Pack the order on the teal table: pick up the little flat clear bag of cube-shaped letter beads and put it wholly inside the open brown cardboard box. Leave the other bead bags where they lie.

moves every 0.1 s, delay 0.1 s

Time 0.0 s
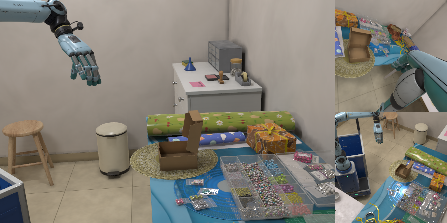C519 R419572568500600500576500435115t518487647i525624648m505625649r485625645l467623622e332514494

hold
Rm500498500
Ri497500500m500477498r500488501l500497501
Ri495500500m500448482r500451492l502474508
Ri494500499m502437454r502430465l507437495
Rm503455450r503442437l509429461
Ri498502499m502482466r503474449l506456446
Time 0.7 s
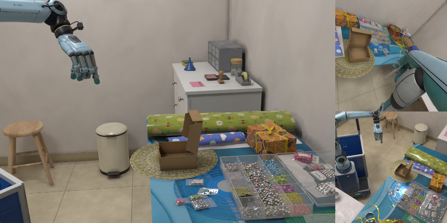C519 R419572568500600500576500435086t518487647i519621649m506561616r486560622l471572625e332514494

Rm501496487l501489459
Rm500499493l500501485
Ri499500500m500500494r500501495l500501494
R506502497500498500500t500503501i500496500l501501496
R516505493499495500500t500507501i500493500
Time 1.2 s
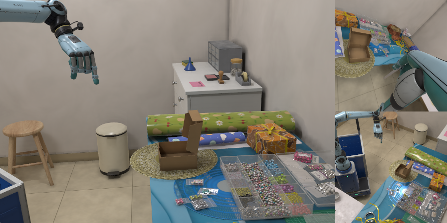C519 R419572568500600500576500435081t518487647i518620649m507552589r488548580l474546573e332514494

R528509486499491501500t500510501i500491500
R538513481498487501500t500511500i500491500
R544514476498483501500t500510500i500490500
R547516473498480501500t500510500i500489498
R547516471498478501500t500510500i500489492
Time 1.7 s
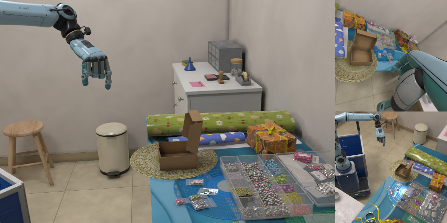C519 R433576561498600498586501449058t518503648i518605649m507552588r488548579l475547571e333514494

R545516471498477500500t500510495i500490486
R542515472497477499500t500511488i501491483
R540515472497477499500t500509484i500497492
R538516473497477499500i501498495
R537517474497477499500t500504492i500500499
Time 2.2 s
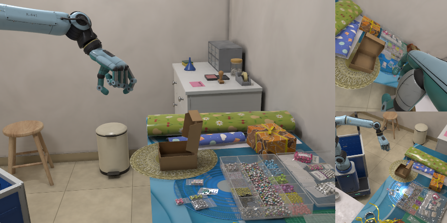C519 R451583549497600493598501481034t519520634i519590632m507552588r488548579l475547571e333515492

R535519475497477499500t500503500i501497499m500500499r500500499l500500499
R535520476497477499500t500501498i500500499m500499500r500499500l500499500
R534522478497477498500t500500501i500499500m500499500r500499500l500499500
R534523480498478498500t500503500i500497499m500500498r500500498l500500498
R533525482498478498500t501500498i500501500m500501500r500501500l500501500
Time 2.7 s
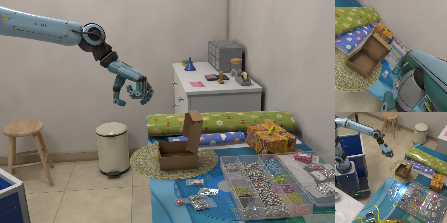C519 R466592538501599488599501515030t518522631i519588630m507551588r488547578l475546571e338515493

R533526483498478498500
R533528484497477498500i500502500
R534528485497477498500m500500501
R534530487497477498500
R534532488498477497500
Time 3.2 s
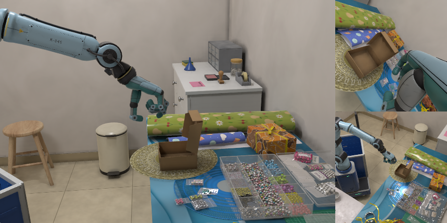C519 R482604531508599485587501550031t519522628i519589630m507552589r488548578l474547571e352517495

R534533489498477497500
R535534490498477497500
R536537491498478497500
R537539491499478497500
R539542492499477497500
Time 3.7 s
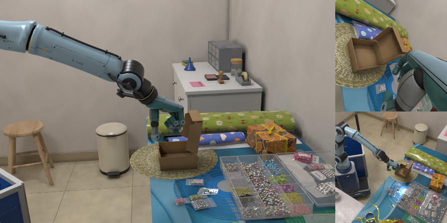C519 R496617527515598485568501573031t519522628i519589630m507552589r488548578l474547571e366522495

R542544492499477497500
R540543494499480497500
R536539495499484498500
R529532497500489498500
R524526498
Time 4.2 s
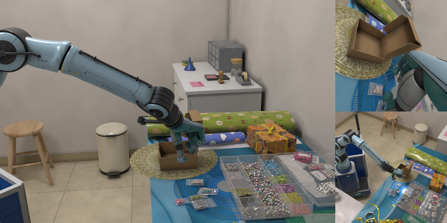C519 R513635524522597489544501590031t519522628i519589630m507552589r488548578l474547571e389534494

R517518499
hold
hold
hold
hold
R500508498
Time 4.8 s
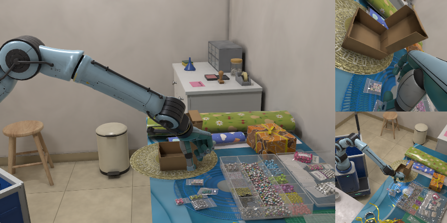C519 R518641524524597490541500591031t519522628i519589630m507552589r488548578l474547571e398539493

R501517496
R501529496499501500500
R500535497499502500500
R500534499
R499529499
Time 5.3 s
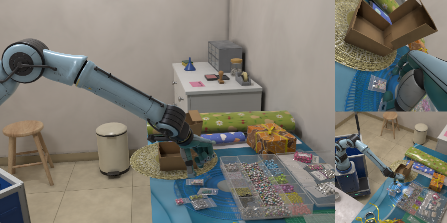C519 R519649523523597489542500591031t519522628i519589630m507552589r488548578l474547571e400542493

R500520500
R500514500t500502500i500498500
R500510500t500505500i500495500
R500506500t501508500i501492500
Rt501510499i501490500
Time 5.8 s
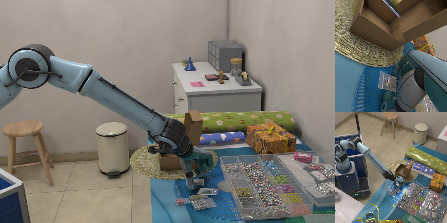C519 R519658523523597489542500591028t520524628i519587629m507552589r488548578l474547571e403545494

Rt500505500i500499500
Rt500500499i500499500m500500498r500500499l501500499
R499504499t500501499i500497500m500500496r500500496l501500497
Rt500502498i500495499
Rt501504499i501495499m500500496r500500496l501500497
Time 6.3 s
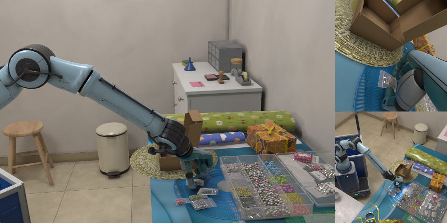C519 R519658523524597489543500591017t520532627i520580628m507552587r488548577l475547570e403546494

Rt501504499i501495499m500500496r500500497l501501497
Rt500504500m500500496r500500497
Rt500503500i500497501m500500496r500501497l500500497
Rt500503500i500497501m500500496r500501497l500500497
Rt501503500r500501497
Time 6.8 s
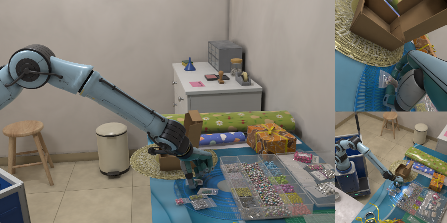C519 R519658522524597489543500591008t520537626i522573627m507552580r489548572l475548565e403546494

Rt500503499i500497500m500500497r499501497l500501497
Rt500503500i500498501m500501497
Rt500501500r499501498
Rt500500501m500501500r500502500l500501500
Rt500499501i500500502m500500503r500501502l500500502
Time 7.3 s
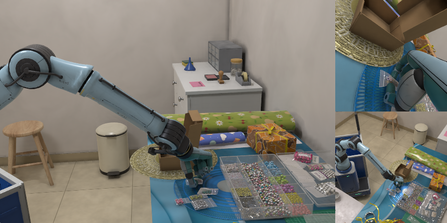C519 R519658523524597489543500591003t521541626i522571627m507553575r488549567l474549561e403546494

R499500499m500499505r500500504l501499503
R499497499m500499506r500499504l501498504
R498492500m500499505r500499504l501499504
R497487500m500500504r500499504l500499503
R495480502m500500503r500499503l500500503
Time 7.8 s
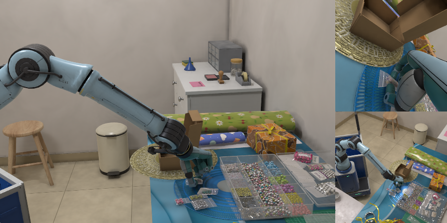C519 R518657522523597489542500591004t521540627i522571629m507552582r488549572l475547566e403545493

R492475503500501499500t500500501m500500503r500499502
R485469506500503499500r500499502
R478464508500504499500m500500502l501500501
R469461514499506498500
R463461519499507498500
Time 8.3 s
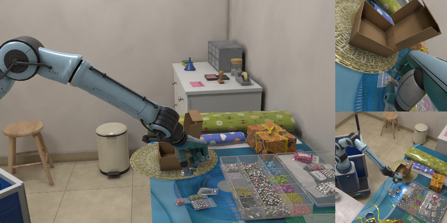C519 R514647524524596488545500589004t521540628i522571629m507552586r488548576l475547569e395539494

R457466527498508498500m500500501r500500501
R456472533498509498500
R458482541498509498500l500499501
R464491546498509498500
R477502550498508498500
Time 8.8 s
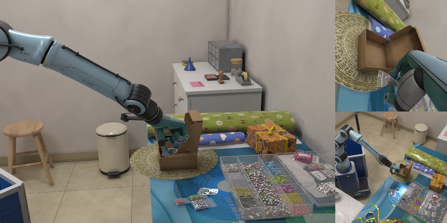C519 R497633536526595483555500583004t521540628i522571629m507551587r488548577l475547569e374527498

R491509551499507498500
R505513544499506499500
R513513534500504499500
R517510523
R515508515
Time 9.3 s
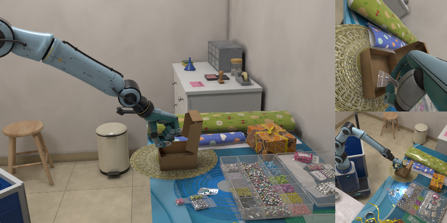C519 R494637556526594478564501577004t521540628i522571629m507551587r488548577l475546570e376527508

R511504509500501500500
hold
hold
R500500500500500499500
hold
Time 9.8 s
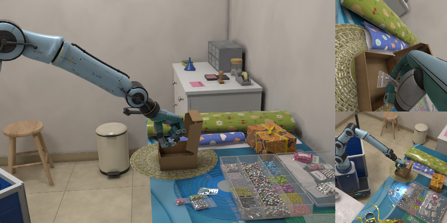C519 R498638559526594477565501576004t521540628i522571629m507551587r488548577l475546570e379529510

hold
hold
hold
hold
hold
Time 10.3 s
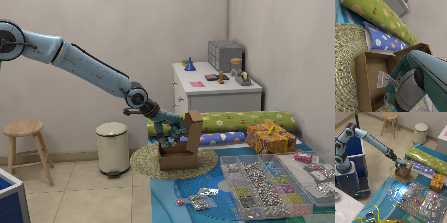C519 R498638559526594477565500576004t521540628i522571629m507551587r488548577l475546570e379529510

R504506502
R508512505
R512522507
R513528508501499500500
R511531506
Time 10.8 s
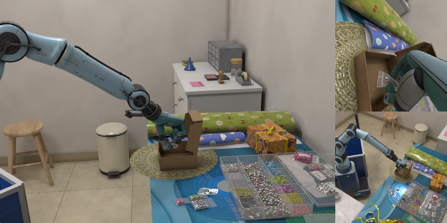C519 R500641560526594477565500576004t521540628i522571629m507551587r488548577l475546570e382531511

R507530504
R504526502
R501521502
R500517501
R499513500
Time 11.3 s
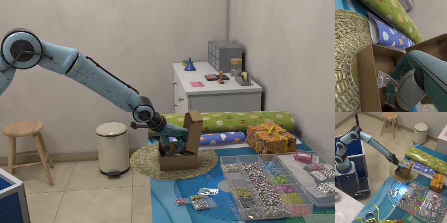C519 R503653562526594478564500577004t521540628i522571629m507551587r488548577l475546570e389536514

R500507500
hold
hold
hold
hold
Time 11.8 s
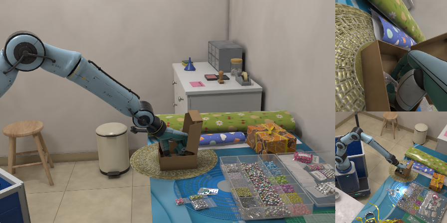C519 R503657562526594479564500577004t521540628i522571629m507551587r488548577l475546570e390538514

hold
Rt500497500i499503500m500500501
Rt500492500i499508500r500500501l500500501
Rt499490500i498511500m500500501
Rt499492500
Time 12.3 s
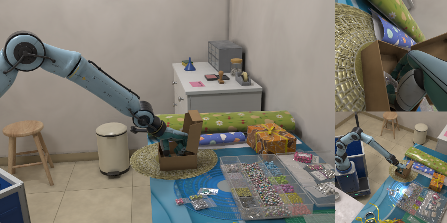C519 R503657562526594479564500577012t521535628i521576629m508551588r488548578l475546571e390538514

hold
hold
hold
R500498500
R500493500
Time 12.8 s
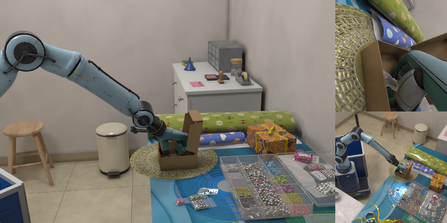C519 R503657562526594479564500577021t520529628i520583629m508551588r488548578l474546571e390538514

R500487500
R499479499
R497473499
R494465496
R488460494
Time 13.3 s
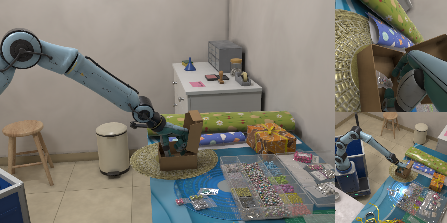C519 R502650562527594479564499577021t520529628i520583629m508551588r488548578l474546571e386534513

R479454490
R470452488
R462452490499500501500
R458453495
R458456500
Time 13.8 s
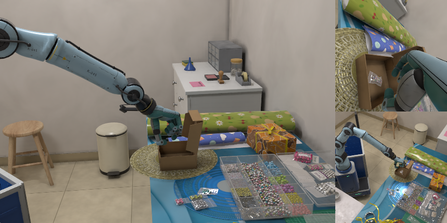C519 R491630558527594479564499577021t520529628i520583629m508551588r488548578l474546571e369524506

R461460503
R467468504
R473474505
R483485503
R492492502
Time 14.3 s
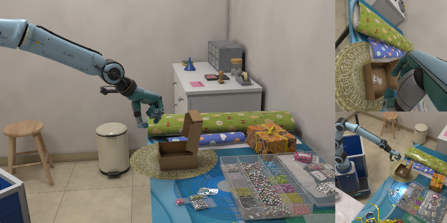C519 R478616559527594478564500577021t520529628i520583629m508551588r488548578l474546571e356519502

hold
hold
hold
hold
hold
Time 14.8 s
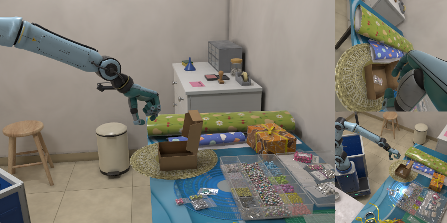C519 R476614559526594478564500577021t520529628i520583629m508551588r488548578l474546571e354519501

hold
hold
hold
R500500500
hold
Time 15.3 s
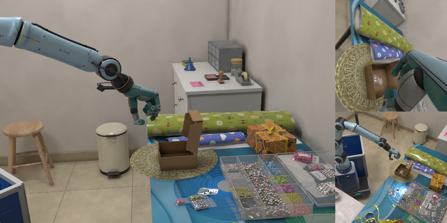C519 R476614559526594478564500577021t520529628i520583629m508551588r488548578l474546571e354519501

hold
hold
hold
hold
hold
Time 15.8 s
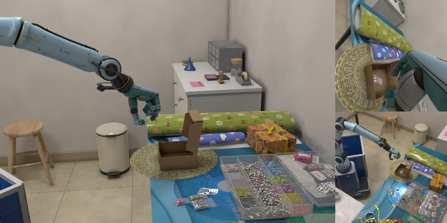C519 R476614559526594478564500577021t520529628i520583629m508551588r488548578l474546571e354519501

hold
hold
hold
hold
hold
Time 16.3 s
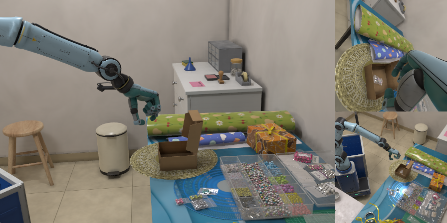C519 R476614559526594478564500577021t520529628i520583629m508551588r488548578l474546571e354519501

done
